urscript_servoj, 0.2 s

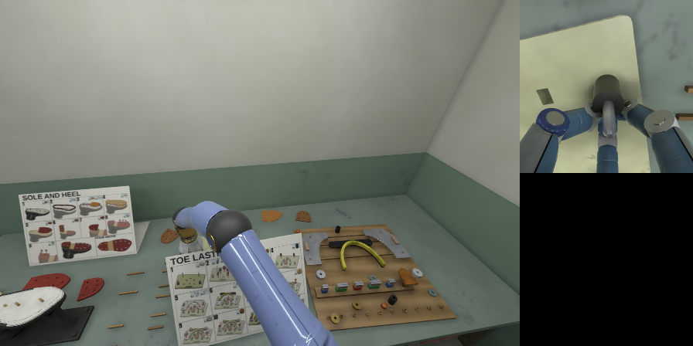R joints -28 61 6 66 -6 51 -26, 573 312 37, 3 2 -100, 49 87 3, 0, tips 0 -3 146, 4 6 147, -6 5 147. Torso joints 584. Base. Camera 29 135 808, 82 -13 -56, -16 -99 0
servoj([-0.4922, 1.0677, 0.1003, 1.1580, -0.1087, 0.8863, -0.4467])
rq_move(255)
set_thumb([0.000, -0.003, 0.146])
set_index([0.004, 0.006, 0.147])
set_middle([-0.006, 0.005, 0.147])
set_torso([0.584])
set_base([0.000, 0.000, 0.0000])

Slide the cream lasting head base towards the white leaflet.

servoj([-0.4869, 1.0907, 0.1034, 1.0776, -0.1055, 0.9436, -0.4562])
rq_move(162)
set_thumb([0.000, 0.027, 0.121])
set_index([-0.032, -0.018, 0.106])
set_middle([0.032, -0.018, 0.106])
set_base([0.000, 0.000, 0.0021])
